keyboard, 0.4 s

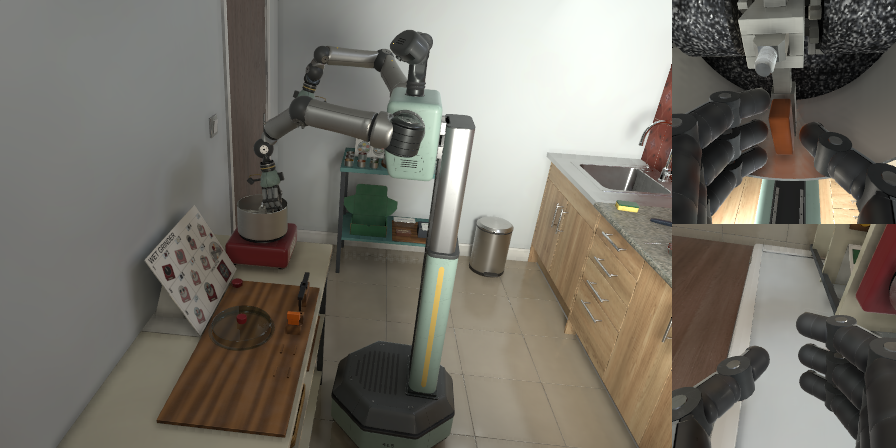R -141 550 2209, -28 96 -4, 12 -1 -99, 19, tips 0 -19 145, 23 17 147, 0 18 147, -23 17 146. L -195 792 1823, 23 96 -13, 24 7 97, 21, tips 0 20 145, 23 -18 146, 0 -19 146, -23 -18 147. Base. Camera 1016, 2 43 90, 100 -5 0

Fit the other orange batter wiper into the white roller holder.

L> a3 r50 s10 z5 thumb 0 3 0 index 0 -3 0 middle 0 -2 0 ring 0 -4 0
